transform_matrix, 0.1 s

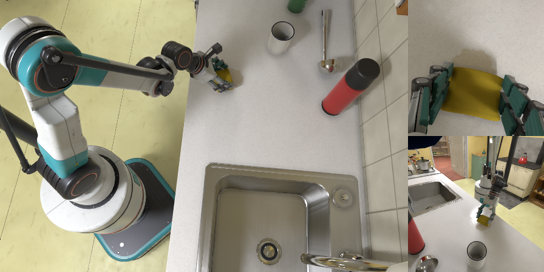R 612 1 914, 56 -26 -79, -42 -91 0, 72. Camera 207 -381 1897, 20 25 -95, 77 -64 0
matrix: 0.713 -0.421 0.561 0.612 -0.331 -0.907 -0.259 0.001 0.618 -0.001 -0.787 0.914; gripper: 0.072

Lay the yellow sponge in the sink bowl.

matrix: 0.717 -0.421 0.555 0.576 -0.332 -0.907 -0.258 0.017 0.612 0.001 -0.791 0.913; gripper: 0.071
